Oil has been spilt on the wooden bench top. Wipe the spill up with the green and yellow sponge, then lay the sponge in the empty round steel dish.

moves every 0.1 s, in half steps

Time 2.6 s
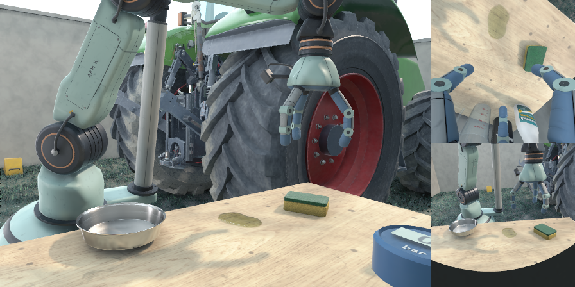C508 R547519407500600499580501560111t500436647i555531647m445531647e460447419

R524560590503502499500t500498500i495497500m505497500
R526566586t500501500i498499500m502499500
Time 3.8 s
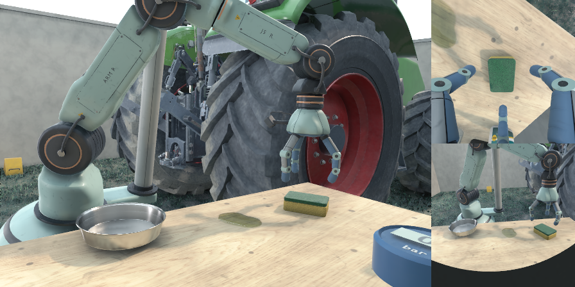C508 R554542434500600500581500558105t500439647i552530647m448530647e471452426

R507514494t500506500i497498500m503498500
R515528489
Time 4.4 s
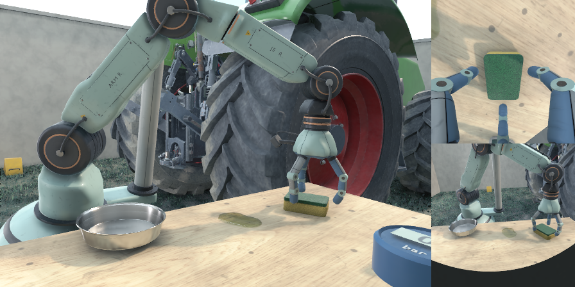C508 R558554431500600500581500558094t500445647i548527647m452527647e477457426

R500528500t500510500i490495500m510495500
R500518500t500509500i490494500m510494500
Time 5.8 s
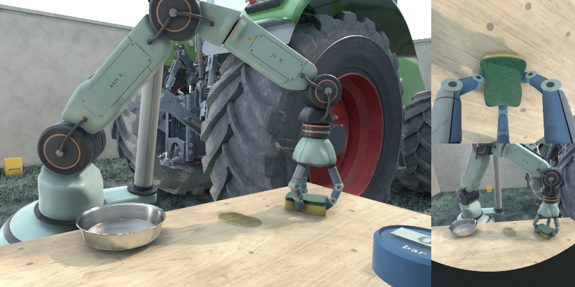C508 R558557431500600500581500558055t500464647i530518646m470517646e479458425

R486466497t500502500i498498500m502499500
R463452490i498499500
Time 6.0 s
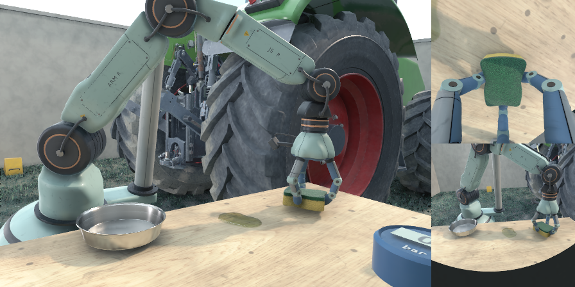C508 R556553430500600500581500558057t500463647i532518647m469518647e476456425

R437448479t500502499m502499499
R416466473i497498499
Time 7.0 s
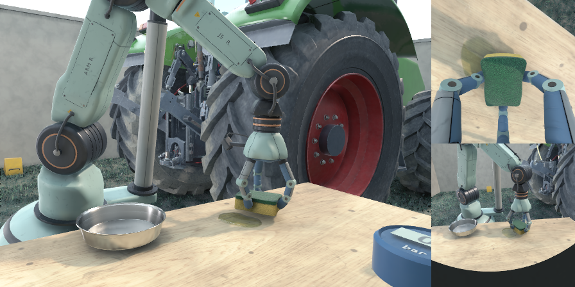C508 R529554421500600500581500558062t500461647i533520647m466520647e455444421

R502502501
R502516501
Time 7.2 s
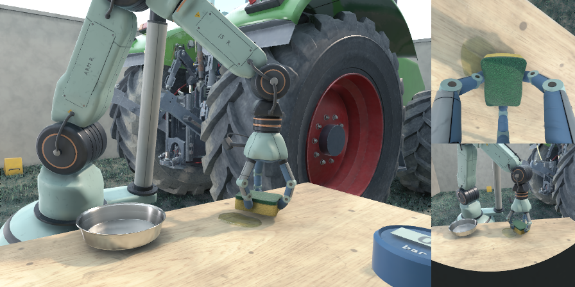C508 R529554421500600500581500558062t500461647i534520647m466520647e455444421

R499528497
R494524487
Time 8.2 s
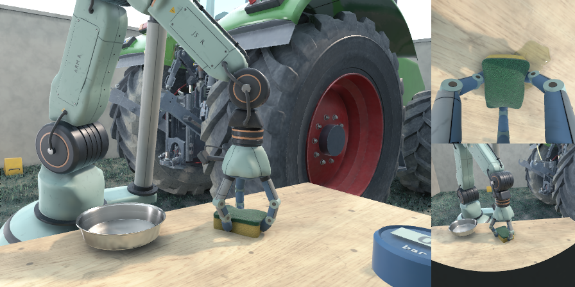C508 R516558401500600500582500558062t500462647i533521647m466520647e448443417

R480502533
R504502555
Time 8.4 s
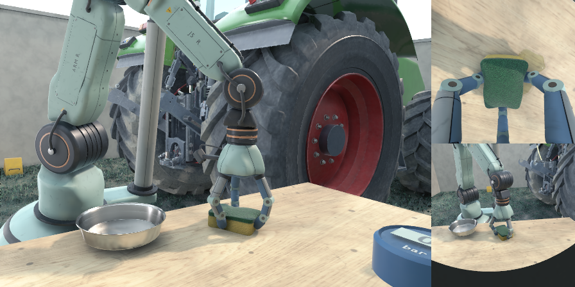C508 R514558405500600500581500558061t500462647i533520647m465519647e446442418

R524502568i497497500
R535504574
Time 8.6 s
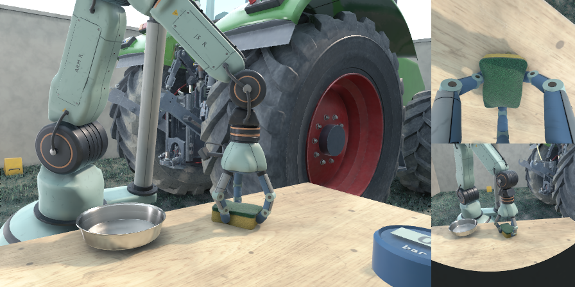C508 R517558412500600499581500558062t500461647i533519647m465519647e448442419

R533504574
R516502562
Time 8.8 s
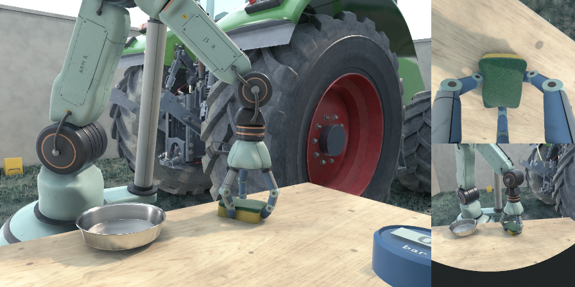C508 R520558420500600499581501558061t500461647i533519647m465518647e450442421

R495502550
R473502524
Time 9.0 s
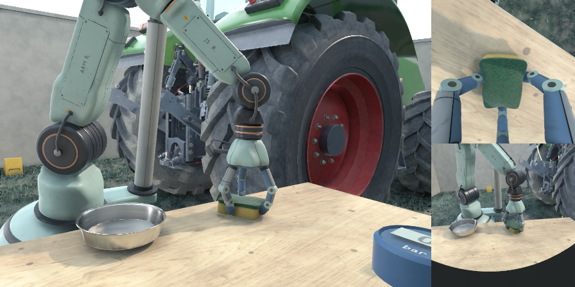C508 R519558424500600499581500558061t500461647i532520647m465518647e450442422

R461502495
R458502464
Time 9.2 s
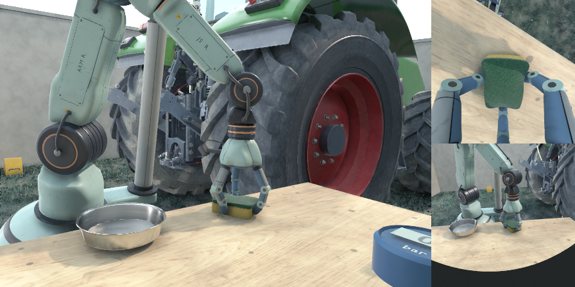C508 R515558422500600500581500558061t500462647i533521647m466520647e447441422

R459504441
R462504429
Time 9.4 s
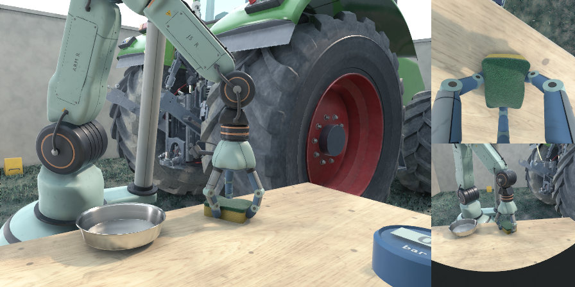C508 R511559415500600500581500558062t500462647i534521647m466520647e444440421

R465502430
R473502444
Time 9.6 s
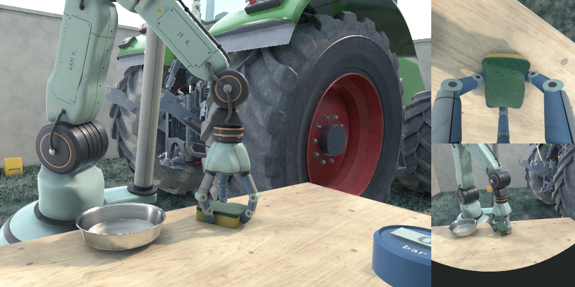C508 R507558408500600501581499558062t500462647i534521647m466520647e441440420

R481502462
R491502479
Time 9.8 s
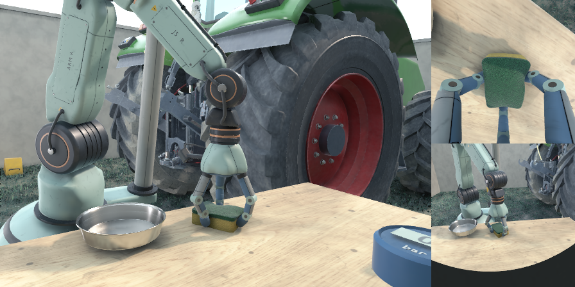C508 R506558405500600500581500558062t500462647i534521647m466520647e440440419

R497502492
hold
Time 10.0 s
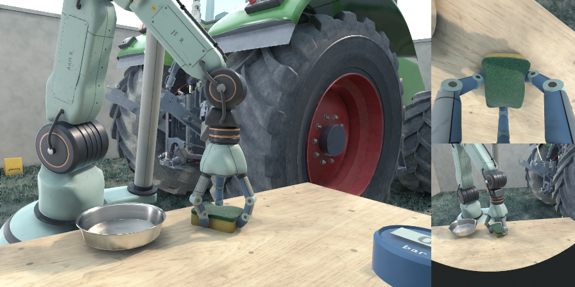C508 R506558404500600500581500558062t500462647i534521647m467520647e440440419

hold
R496480499
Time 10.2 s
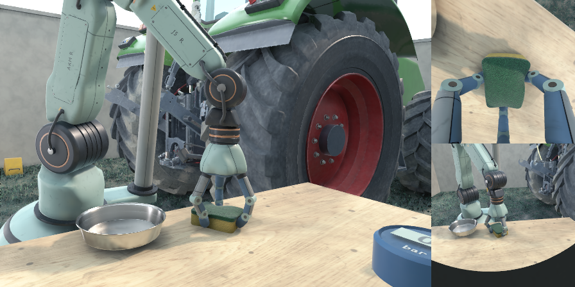C508 R506558404500600500581500558062t500462647i534521647m466520647e440440419

R491456496
R481434493
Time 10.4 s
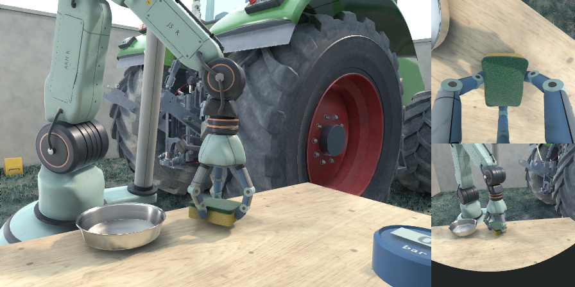C508 R504552404500600500581500558062t500462647i534520647m466519647e437439420

R471422486
R445438476
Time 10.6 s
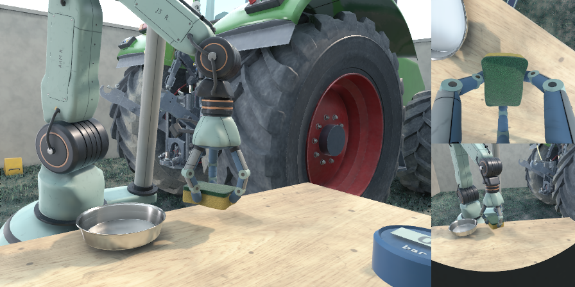C508 R500544402500600500581500558062t500462647i534520647m466519647e430437423

R421464466
R410486462
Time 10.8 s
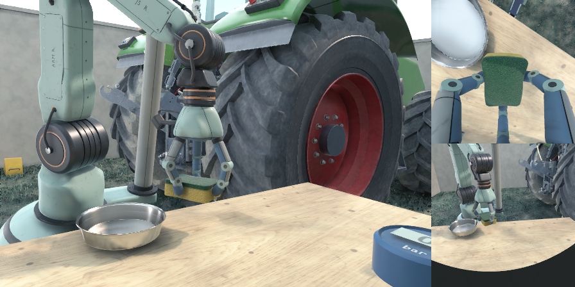C508 R491541397500600500581499558062t500462647i534520647m466519647e422436426

R407498458
R407502458
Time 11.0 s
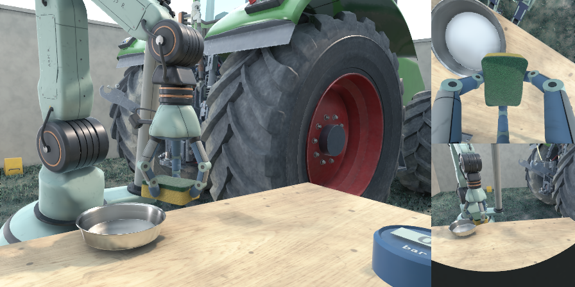C508 R481541392501600500581499558062t500462647i534520647m466519647e416436430

R407504458
R419506465
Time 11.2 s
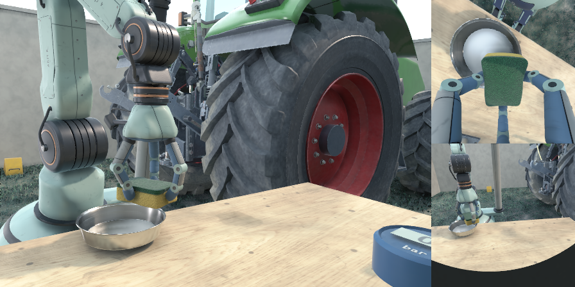C508 R471541388501600500581499558062t500462647i534520647m466519647e413436436

R438508473
R460510482
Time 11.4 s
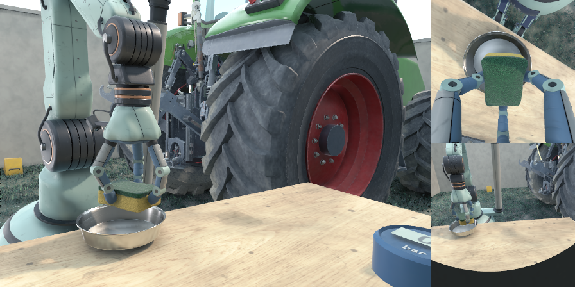C508 R465542385501600500581499558062t500462647i534520647m466519647e413436440

R477508488
R489504496
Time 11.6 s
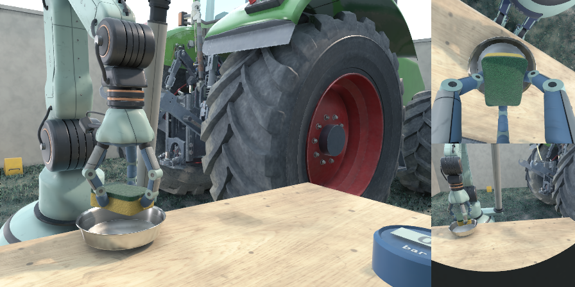C508 R463543384500600500581500558062t500462647i534520647m466519647e413436441

hold
hold
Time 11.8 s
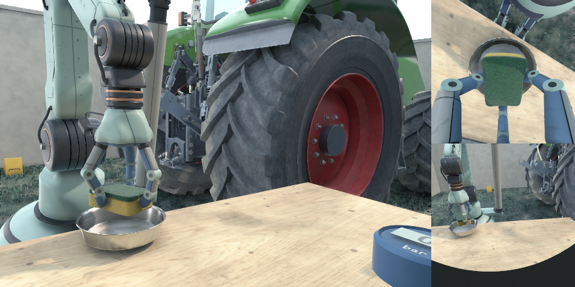C508 R463543384500600500581500558062t500462647i534520647m466519647e413436441

hold
R499510497
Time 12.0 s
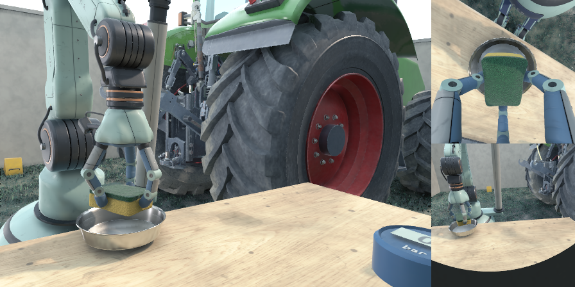C508 R463543384500600500581500558062t500462647i534520647m466519647e413436441

R497522497
R496532499
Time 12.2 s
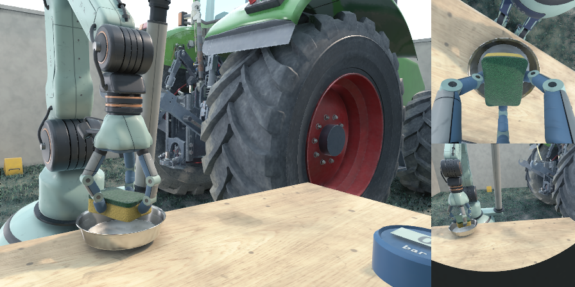C508 R463546384500600500581500558062t500462647i534520647m466519647e414436440

R498538499
R500536500
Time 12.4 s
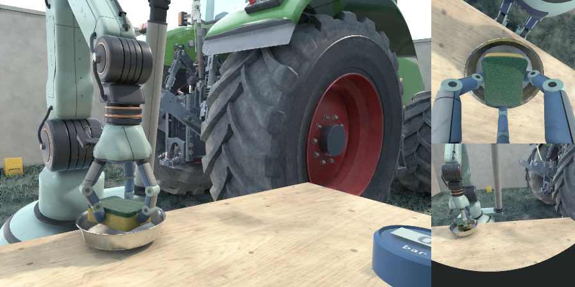C508 R463550384500600500581500558062t500462647i534520647m466519647e416435438

R500530500
R500520500
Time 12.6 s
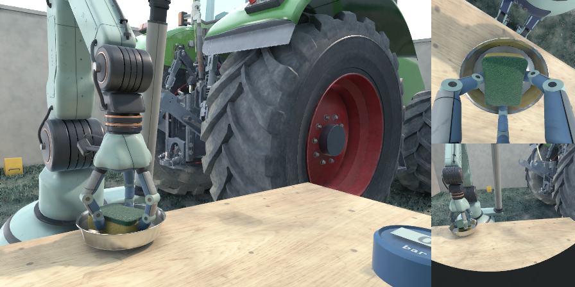C508 R463553384500600500581500558062t500462647i534520647m466519647e418435436

R500512500
hold
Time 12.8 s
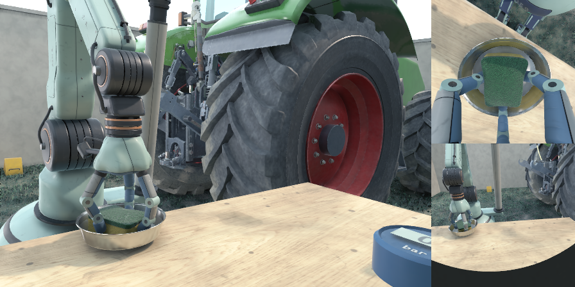C508 R463554384500600500581500558062t500462647i534520647m466519647e419435435

hold
hold
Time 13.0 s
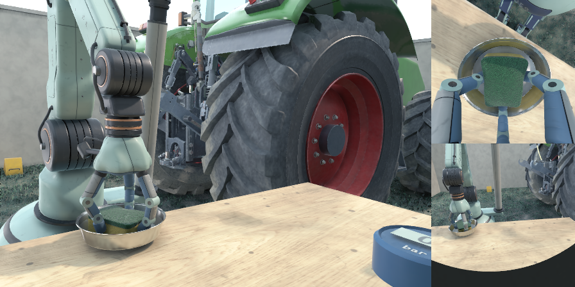C508 R463554384500600500581500558062t500462647i534520647m466519647e419435435

Rt500501499i497498499m503499499
Rt500496500i502501500m498502500
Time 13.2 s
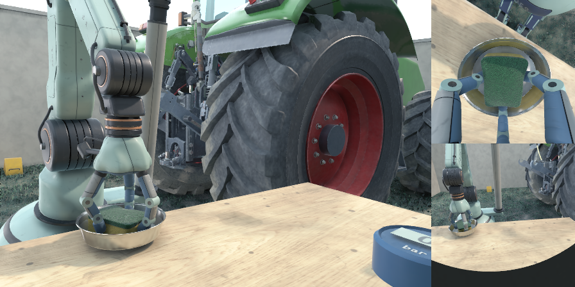C508 R463554384500600500581500558063t500461647i534520647m466519647e419435435

Rt500490500i508504500m492505500
Rt500490499i509505499m491505499
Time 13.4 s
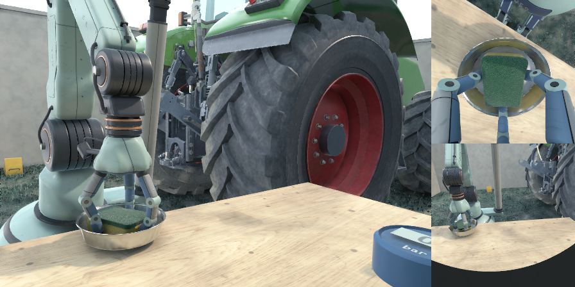C508 R463554384500600500581500558074t500455647i539523647m461522647e419435435

Rt500491499i508504499m492505499
Rt500495499m496503499
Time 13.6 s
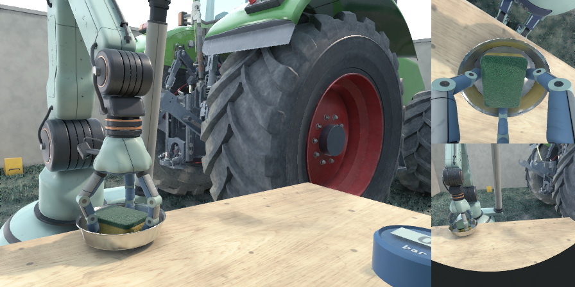C508 R463554384500600500581500558084t500450646i543525647m458524647e419435435

Rt500499500i502501500m497502500
hold
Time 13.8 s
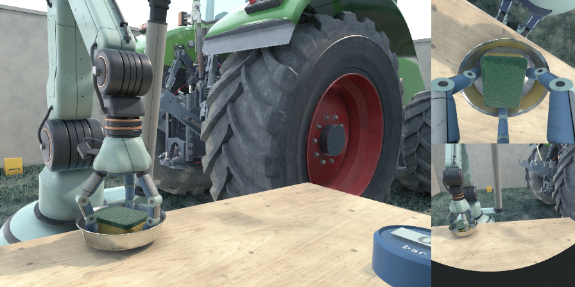C508 R463554384500600500581500558086t500449646i545526646m457525647e419435435

R500494500
R500480500i499499500
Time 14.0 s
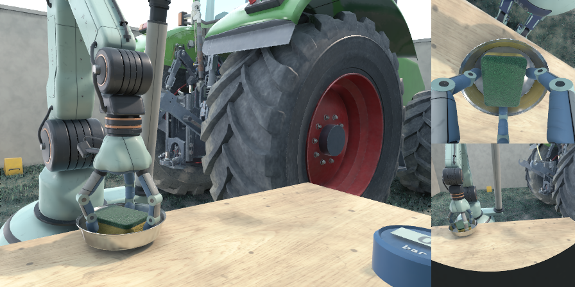C508 R463553384500600500581500558086t500450646i545526647m456526647e418435435

R500462500
R500444500m501500500
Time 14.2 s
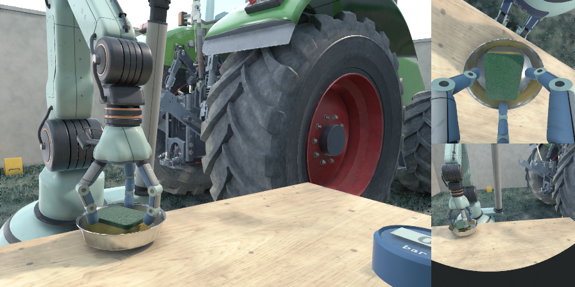C508 R463548384500600500581500558086t500450646i544525647m456526647e416435437

R499428504t500490500i508505500m492505500
R494414510
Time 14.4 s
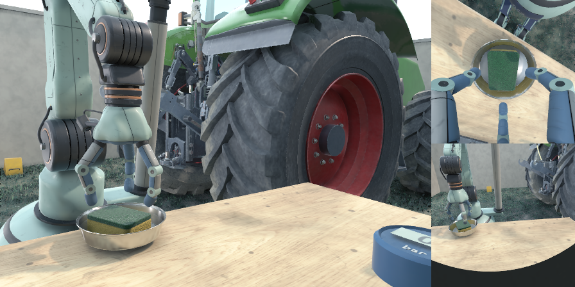C508 R462539384500600500581500558093t500445647i547527647m453527647e413436442

R486412518
R480420524
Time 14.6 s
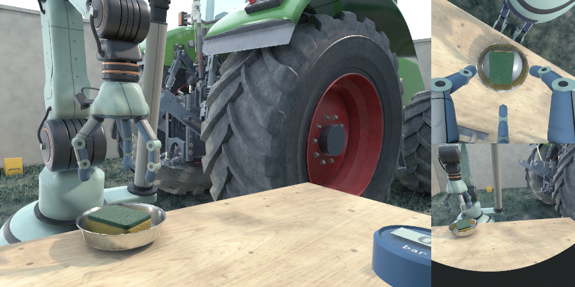C508 R460530387500600499581500558103t500440646i551530647m448530647e408437448

R479438526
R483460521
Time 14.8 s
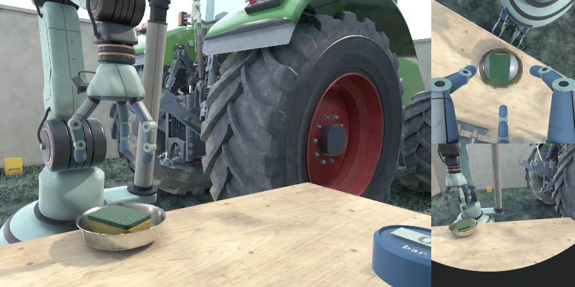C508 R458523389500600499581500558104t500440646i552530647m448530647e403438453

R488478514
hold
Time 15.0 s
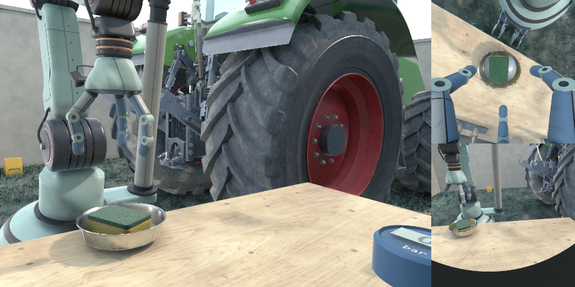C508 R457522391500600500581500558104t500440646i552530647m448530647e401439455

hold
hold
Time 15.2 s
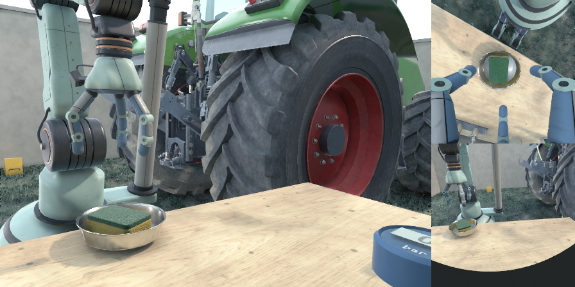C508 R457522391500600500581500558104t500440646i552530647m448530647e401439455

hold
hold
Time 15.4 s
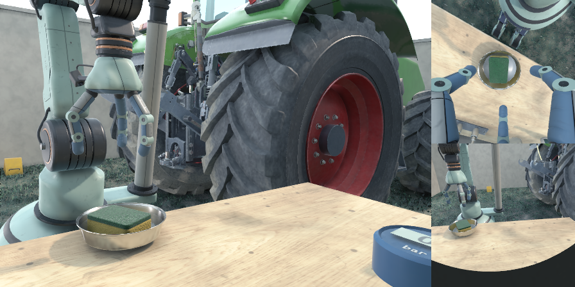C508 R457522391500600500581500558104t500440646i552530647m448530647e401439455

hold
hold
